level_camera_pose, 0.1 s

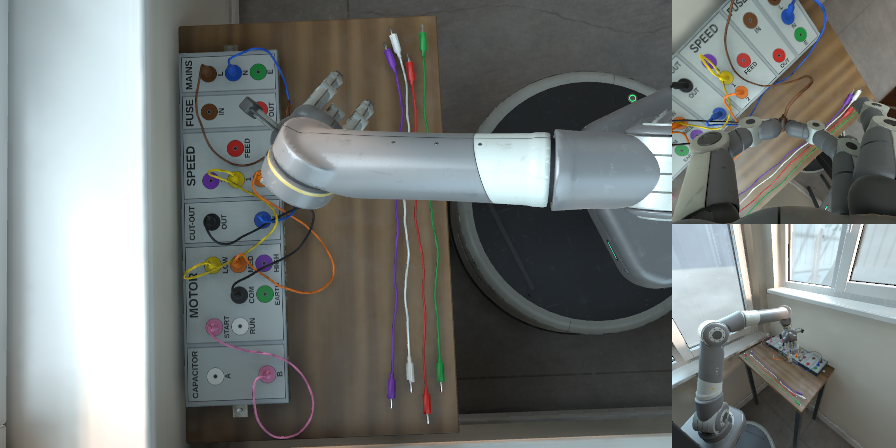R -61 1215 258, -6 96 28, 68 -17 72, 4, tips 0 -16 158, 30 99 174, 0 12 161, -30 99 174. Base. Camera 1373, -1 99 12, 100 1 0
R485804314494596528568483572004t500500500i500500500m500500500r500500500 B500500500

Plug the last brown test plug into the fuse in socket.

R479804326482587546574481565000t500516490m500476484
